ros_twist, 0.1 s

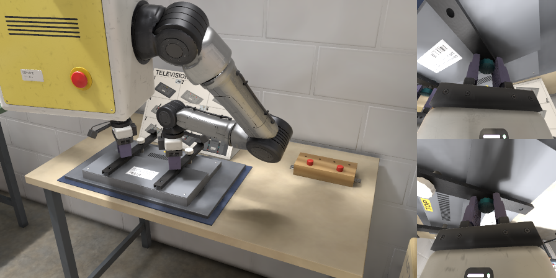R 292 -113 892, 0 0 -100, -95 -32 0, 27. L 331 83 892, 0 0 -100, 80 60 0, 27. Base. Camera -749 -486 1531, 87 22 -45, 24 -97 -1

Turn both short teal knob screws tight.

right_twist: {linear: {x: 0.000, y: 0.000, z: 0.000}, angular: {x: 0.00, y: -0.01, z: -2.03}}
right_gripper: {position: 0.000}
left_twist: {linear: {x: 0.000, y: 0.000, z: 0.000}, angular: {x: 0.00, y: 0.00, z: -2.06}}
left_gripper: {position: 0.000}
cmd_vel: {linear: {x: 0.000, y: 0.000}, angular: {z: 0.00}}
